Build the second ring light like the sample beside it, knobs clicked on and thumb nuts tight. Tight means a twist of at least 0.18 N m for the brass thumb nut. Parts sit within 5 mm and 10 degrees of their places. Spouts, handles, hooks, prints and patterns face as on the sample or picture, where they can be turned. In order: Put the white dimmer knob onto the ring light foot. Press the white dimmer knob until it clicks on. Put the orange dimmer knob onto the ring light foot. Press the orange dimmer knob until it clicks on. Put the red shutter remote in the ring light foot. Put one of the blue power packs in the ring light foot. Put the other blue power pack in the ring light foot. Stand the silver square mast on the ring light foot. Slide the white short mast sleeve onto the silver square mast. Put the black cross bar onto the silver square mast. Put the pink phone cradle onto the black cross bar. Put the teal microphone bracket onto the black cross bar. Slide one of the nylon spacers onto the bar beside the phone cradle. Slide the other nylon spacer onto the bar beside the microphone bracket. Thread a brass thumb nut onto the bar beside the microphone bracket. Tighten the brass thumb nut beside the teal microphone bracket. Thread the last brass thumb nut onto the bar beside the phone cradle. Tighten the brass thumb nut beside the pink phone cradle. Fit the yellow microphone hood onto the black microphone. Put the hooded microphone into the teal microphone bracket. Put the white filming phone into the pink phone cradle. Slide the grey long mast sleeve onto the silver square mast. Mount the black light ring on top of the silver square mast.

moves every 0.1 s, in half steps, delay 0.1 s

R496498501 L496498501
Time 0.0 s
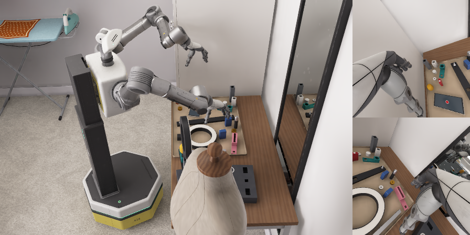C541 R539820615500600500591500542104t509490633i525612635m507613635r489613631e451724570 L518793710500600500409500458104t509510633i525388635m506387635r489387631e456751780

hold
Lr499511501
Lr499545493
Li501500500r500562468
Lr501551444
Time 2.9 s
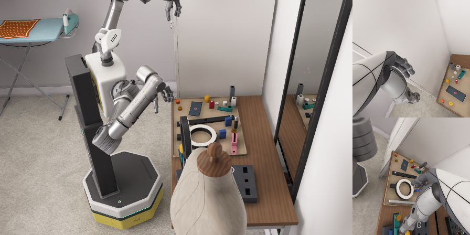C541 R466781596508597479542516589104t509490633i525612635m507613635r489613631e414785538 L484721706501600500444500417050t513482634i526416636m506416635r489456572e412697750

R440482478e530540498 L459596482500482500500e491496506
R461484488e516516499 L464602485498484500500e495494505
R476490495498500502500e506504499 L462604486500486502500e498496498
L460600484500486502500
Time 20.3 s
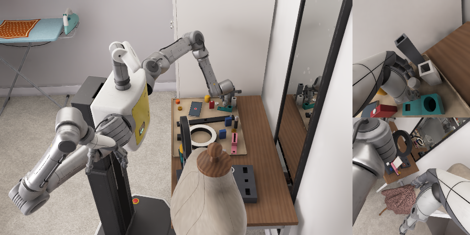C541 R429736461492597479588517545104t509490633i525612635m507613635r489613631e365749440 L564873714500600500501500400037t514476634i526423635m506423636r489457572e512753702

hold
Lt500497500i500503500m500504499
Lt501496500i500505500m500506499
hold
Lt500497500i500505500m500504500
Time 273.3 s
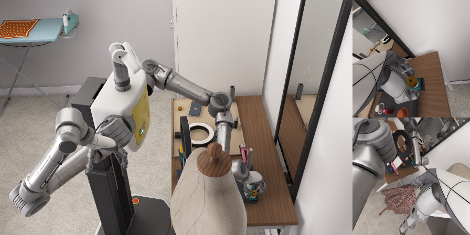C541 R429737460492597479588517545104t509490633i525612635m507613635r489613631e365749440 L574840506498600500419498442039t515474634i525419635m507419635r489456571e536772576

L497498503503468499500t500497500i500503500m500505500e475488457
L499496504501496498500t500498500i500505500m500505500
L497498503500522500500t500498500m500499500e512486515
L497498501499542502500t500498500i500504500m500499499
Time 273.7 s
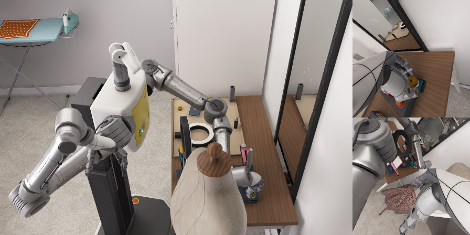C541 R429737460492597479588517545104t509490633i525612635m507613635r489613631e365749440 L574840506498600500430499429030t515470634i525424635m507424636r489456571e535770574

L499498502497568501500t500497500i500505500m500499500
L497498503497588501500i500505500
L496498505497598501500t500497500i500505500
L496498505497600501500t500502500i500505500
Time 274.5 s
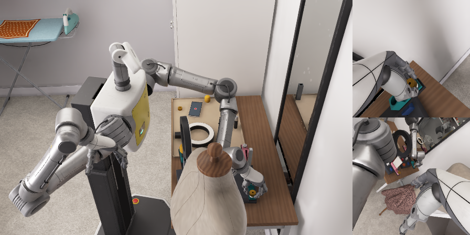C541 R429737460492597479588517545104t509490633i525612635m507613635r489613631e365749440 L573841506498600502410498544023t516468634i525433635m507424635r489456571e549762605

L499498504495600502500t501490498i499504499r500500497e511458540
L499498504495596502500t500491498i499505499m500505499r500500497
L499496504496582501500t500491498r500500497
L501494503496560501500t500490498m500506499r500500497
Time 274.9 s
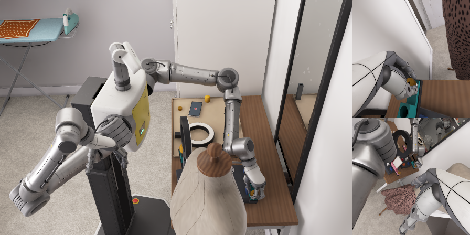C541 R429737460492597479588517545104t509490633i525612635m507613635r489613631e365749440 L573841507498600502459498591019t516465634i525434635m507425635r489456567e550751608

L502492501497534501500t500490497r500500497
Lt500490497m500505498r500499497
Lt500489496i500503499r500499497
L500496500t500488496
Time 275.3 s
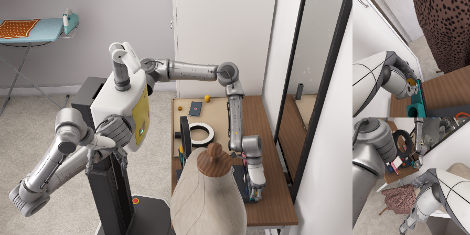C541 R429737460492597479588517545104t509490633i525612635m507613635r489613631e365749440 L573841507498600501480499598019t516466634i525435635m507426635r489456563e550744604

Lt500489497m500504499r500499498
Lt500489497
Lt500492498i500502499m500503499
L503496499498498499500t500497500i500501500m500501500r500500501
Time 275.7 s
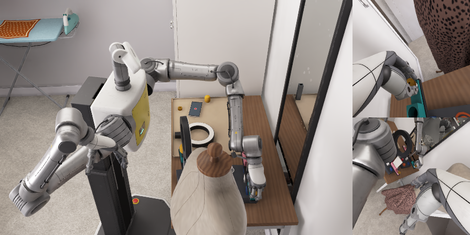C541 R429737460492597479588517545104t509490633i525612635m507613635r489613631e365749440 L573841507498600501480499598019t516466634i525435635m507426635r489454561e550743604

L504496499498492499500t500500499i500499500m500499500r500501501
L503498499498476499500t500500499
L500498500500456500500i500498500
L500498500500430500500t500499500i500498500m500498500
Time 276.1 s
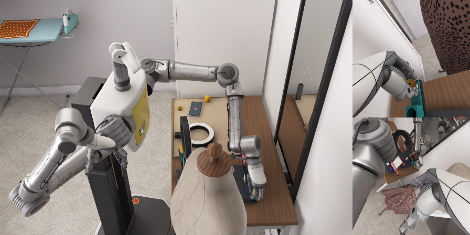C541 R429737460492597479588517545104t509490633i525612635m507613635r489613631e365749440 L573841507498600501463499593023t515469634i525434635m507425635r489455562e550750609

L500498500501408498500t500501500i500496500m500496500e496570501
L501498498501396498500t499505500i500492500m500495500r500501503
L501498498501396498500i500491501m500497500r500501506e485540446
L498500499503396499500i500494501m501500500r500501506
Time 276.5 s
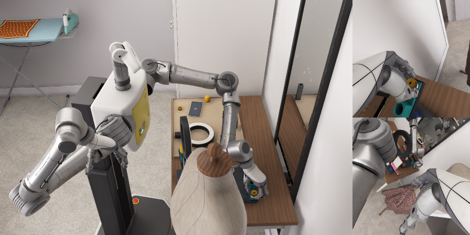C541 R429737460492597479588517545104t509490633i525612635m507613635r489613631e365749440 L574840507497600499412498547034t515473634i526426635m507420635r489456565e549762605

L498498499504396499500m500502500r500500505e473524410
L497498501504396499500m500503500r500500504
L497498501504396499500e457524400
L497500503504396499500
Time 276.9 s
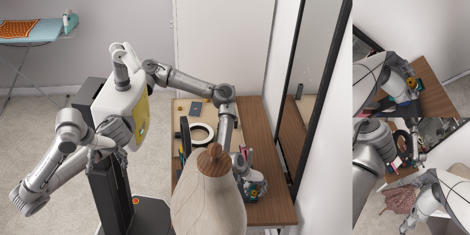C541 R429737460492597479588517545104t509490633i525612635m507613635r489613631e365749440 L575840506498600499403498474034t515474634i525424636m507423635r489457571e543768588

L497498503504398499500t500499500i500502500m500501500e442520395
L497500503504416501500t501496500i500505500m500504500e446504402
L497498501504438501500i500505500m500505500
L495496502502468501500t501497500i500506500m500499500
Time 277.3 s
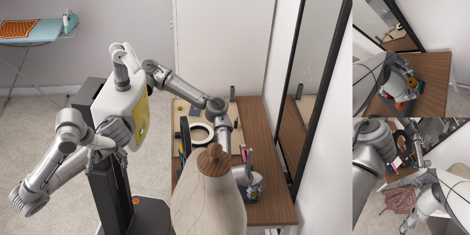C541 R429737460492597479588517545104t509490633i525612635m507613635r489613631e365749440 L575840506498600499436498423028t515471634i525428636m507426635r489457571e533770570

L494498504500494500500t500497501i500506500m500498500
L497498503500522500500i500506500
L497500503500544500500t501496500i500506500
L499498504498570499500t500501500i500506500
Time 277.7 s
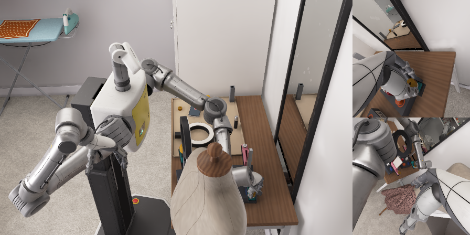C541 R429737460492597479588517545104t509490633i525612635m507613635r489613631e365749440 L574840506498600500428498431023t515469635i526435636m507424635r489457571e535769573

L497498503498592499500i500506499e550476579
L496498505498602499500t501494499i500502499m500502500
L496500505497606501500t501488498i499502499m500504499r500500497
L497500508497606501500t502485496i499503498m500506498e538474592
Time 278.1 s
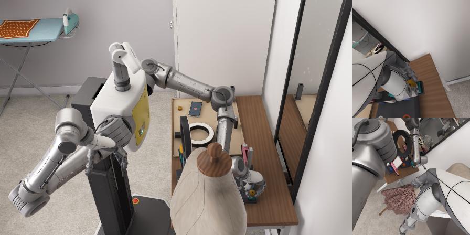C541 R429737460492597479588517545104t509490633i525612635m507613635r489613631e365749440 L574840506498600500400498493018t516467634i526438635m507426635r489457570e544765591

L497500508497606501500t501488496r500500497e530472583
L499498508496604501500t501488497i499506498m500506499r500500497e524474576
L500498506496604501500t501489497m500506498r500500497e517472565
L500498506496604501500t501489497r500500497
